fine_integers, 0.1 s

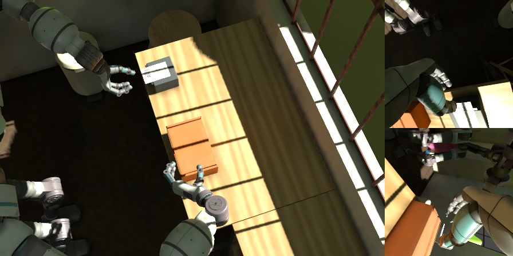R 707 -122 908, 27 86 -43, -95 30 -1, 79, tips 22 9 154, 30 108 155, 6 108 154. L 588 343 872, 83 4 -56, 51 35 78, 43, tips 21 -26 153, 30 -90 155, 6 -90 154. Base. Camera 618 -683 2644, 9 38 -92, 96 -29 -3
70672,-12206,90763,-12546,16973,7775,7895,2209,855,15384,2969,10805,15479,571,10775,15415,58768,34337,87235,12639,18793,7210,4324,2140,-2596,15305,2952,-8951,15480,551,-8970,15421,0,0,0

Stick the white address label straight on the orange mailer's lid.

70695,-12209,90750,-12544,16974,7776,7880,2186,828,15382,2966,10760,15478,577,10713,15421,59012,34285,86812,13089,17341,8538,4286,2157,-2592,15303,2949,-8955,15477,554,-8974,15417,-7,-9,3
